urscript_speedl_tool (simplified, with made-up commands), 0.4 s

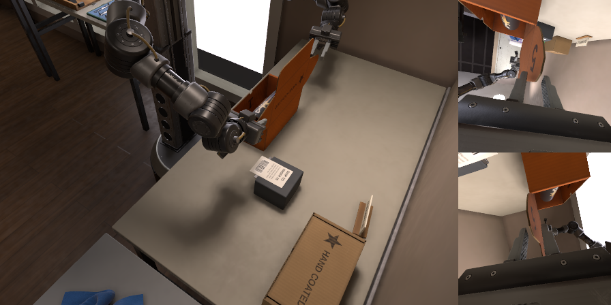R 94 667 695, 51 43 74, -82 -1 57, 26. L 329 660 1031, -40 22 -89, 91 0 -41, 28. Base. Camera 884, 1 76 65, 100 -1 0

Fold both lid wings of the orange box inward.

right: speedl(in_tool([0.001, -0.001, 0.011, -0.01, 0.00, 0.00]), a=5)
right: rq_move(209)
left: speedl(in_tool([0.024, -0.001, 0.025, -0.02, -0.09, 0.00]), a=5)
left: rq_move(205)
set_base([0.000, 0.000, 0.000])
